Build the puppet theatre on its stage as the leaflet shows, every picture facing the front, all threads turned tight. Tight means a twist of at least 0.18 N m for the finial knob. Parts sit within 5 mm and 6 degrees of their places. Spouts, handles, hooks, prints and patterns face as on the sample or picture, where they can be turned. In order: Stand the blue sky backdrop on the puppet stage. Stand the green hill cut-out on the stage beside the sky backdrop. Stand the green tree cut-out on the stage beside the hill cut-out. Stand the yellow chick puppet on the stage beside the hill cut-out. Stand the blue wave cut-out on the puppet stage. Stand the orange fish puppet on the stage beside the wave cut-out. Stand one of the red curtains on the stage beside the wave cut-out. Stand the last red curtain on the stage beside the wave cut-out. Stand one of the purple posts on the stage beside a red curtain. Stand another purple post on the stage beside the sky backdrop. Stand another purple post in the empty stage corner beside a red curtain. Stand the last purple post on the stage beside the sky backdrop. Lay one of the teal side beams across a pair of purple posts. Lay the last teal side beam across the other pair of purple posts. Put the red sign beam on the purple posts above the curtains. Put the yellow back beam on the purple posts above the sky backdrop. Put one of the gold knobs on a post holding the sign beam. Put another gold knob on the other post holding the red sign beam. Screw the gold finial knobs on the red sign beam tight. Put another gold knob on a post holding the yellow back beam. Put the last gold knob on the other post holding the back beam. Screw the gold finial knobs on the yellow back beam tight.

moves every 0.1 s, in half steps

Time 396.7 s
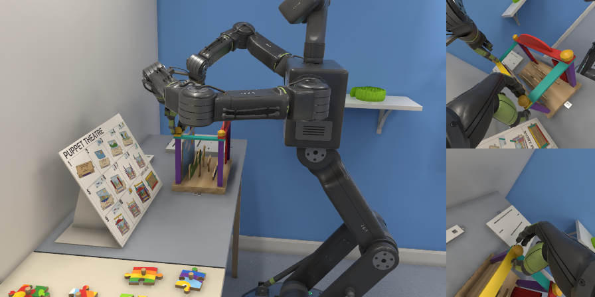C519 R469595648500600501480499598037t515520624i524573626m506573625r490541563l478539557e521521678 L462596580501600499473499404037t515479624i524427625m507427626r490459561l479461556e486554492

R504498498500410500500r500500502l501500502 L503498500500408500500l500500502
R503498500500416500500r500500502e556532560 L503498500503416500500r500500502
R501498501500420500500 L501498501503420500500r500500502
R501500501500424500500l500500501 L501498501500422500500r500500502l501500502
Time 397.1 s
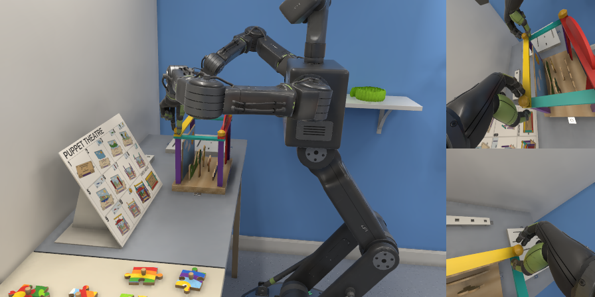C519 R470595648500600500424500565037t515520624i524573626m506573625r490541565l479539559e534527691 L462596580500600500536500407037t515479624i524427625m507427626r490459564l478461558e490547484

R501498499499420501500r500500501 L503496500500418500500r500500502
R503498500499418501500 L503498500501416499500
R503498500500418500500e559532533 L501498499501416499500r500501501
R501498499500416500500 L501498499500416500500
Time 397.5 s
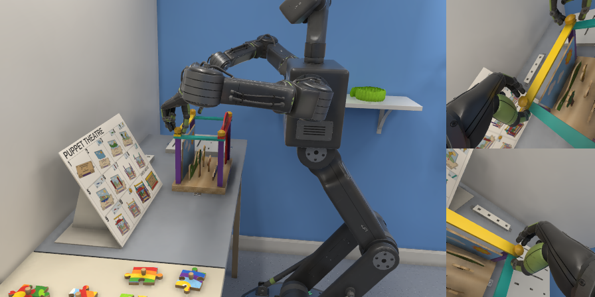C519 R470595648500600500400500509037t515520624i524573626m506573625r490541566l478539559e548535701 L462596580501600501584500446037t515479624i524427625m507427626r490459566l479461560e488541489

R501498499500420500500 L500496500500418500500
R501498499500424500500 L500498500500422500500
R501498499499426501500 L501498499500424500500
R501496499500426503500e492534503 L503498497500424500500
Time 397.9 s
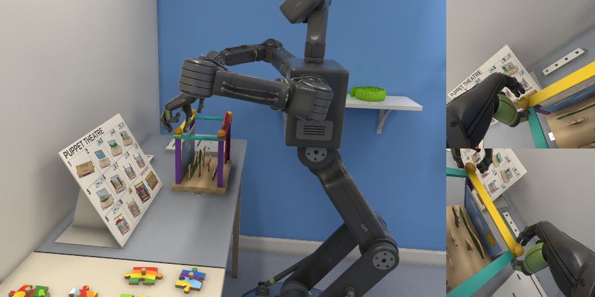C519 R470595648500600500412500452037t515520624i524573626m506573625r490541566l478539559e553540703 L462595580500600501600500503037t515479624i524427625m507427626r490460566l479461560e484539504

R501496499501424501500e479544500 L503498497500424500500e492488573
R503498500500418500500 L501500499499422499500e501472578
R503498497500412500500 L501500499500414497500e511452584
R503498497501406501500 L501498499500408500500e518450585
